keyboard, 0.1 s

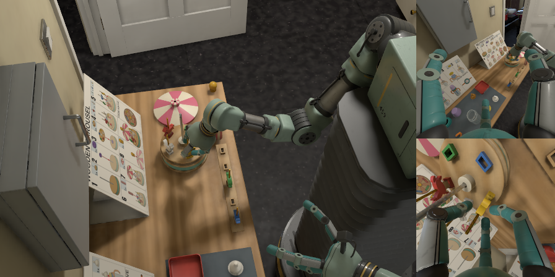R -85 1285 836, -41 91 8, 29 22 -93, 30, tips 0 -36 147, 15 8 147, -15 8 147. L 162 955 390, -78 25 58, 49 -34 80, 142, tips 0 82 147, 71 -41 147, -71 -41 147. Base. Camera 1406, -2 82 57, 100 2 0

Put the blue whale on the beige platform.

R> r14 s1
